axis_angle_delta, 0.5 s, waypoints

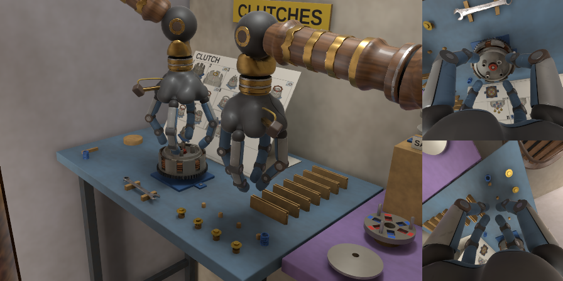R 535 -38 933, 0 0 -100, 2 100 0, 27, tips 0 -23 179, 23 0 179, 0 23 178, -23 0 179. L 654 210 925, 1 -1 -100, -30 96 -1, 83, tips 0 52 179, 52 0 179, 0 -51 179, -52 0 179. Base. Camera -146 -354 1307, 80 48 -36, 52 -86 1

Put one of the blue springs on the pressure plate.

right position: 6.0 4.1 -1.9; rotation: 0.01 -0.02 1.00 11.4; gripper: 2.8; thumb: 0.0 -0.1 0.0; index: 0.1 0.0 0.0; middle: 0.0 0.1 0.0; ring: -0.1 0.0 0.0
left position: -0.4 2.0 4.6; rotation: 0.00 0.00 1.00 21.2; gripper: 8.3; thumb: 0.0 0.0 0.0; index: 0.0 0.0 0.0; middle: 0.0 -0.1 0.0; ring: 0.0 0.0 0.0
